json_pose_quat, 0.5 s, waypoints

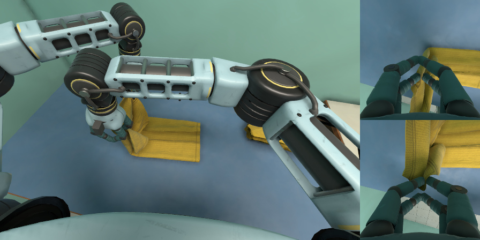R 320 226 197, 0 21 -98, 0 -98 -21, 0, tips 18 2 128, 19 17 129, -19 7 128, -19 -2 128. L 516 222 195, 0 21 -98, 0 -98 -21, 0, tips 19 1 131, 19 -7 132, -19 -6 128, -19 11 128. Base. Head 6 56. Camera 125 9 588, 55 5 -83, 10 -100 0
{"right": {"position": [0.320, 0.226, 0.197], "rotation": [0.103, -0.995, -0.002, -0.001], "gripper": 0.000, "thumb": [0.018, 0.002, 0.128], "index": [0.019, 0.017, 0.129], "middle": [-0.019, 0.007, 0.128], "ring": [-0.019, -0.002, 0.128]}, "left": {"position": [0.516, 0.222, 0.195], "rotation": [0.103, -0.995, -0.001, 0.000], "gripper": 0.000, "thumb": [0.019, 0.001, 0.131], "index": [0.019, -0.007, 0.132], "middle": [-0.019, -0.006, 0.128], "ring": [-0.019, 0.011, 0.128]}, "base": [0.000, 0.000, 0.000], "head": [0.097, 0.978]}

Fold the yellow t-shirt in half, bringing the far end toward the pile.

{"right": {"position": [0.320, 0.215, 0.196], "rotation": [0.112, -0.994, -0.002, 0.000], "thumb": [0.018, 0.026, 0.110], "index": [0.019, -0.022, 0.103], "middle": [-0.019, -0.029, 0.099], "ring": [-0.019, 0.034, 0.096]}, "left": {"position": [0.516, 0.211, 0.193], "rotation": [0.112, -0.994, -0.002, -0.003], "thumb": [0.019, -0.030, 0.107], "index": [0.019, 0.037, 0.092], "middle": [-0.019, 0.030, 0.099], "ring": [-0.019, -0.025, 0.101]}}
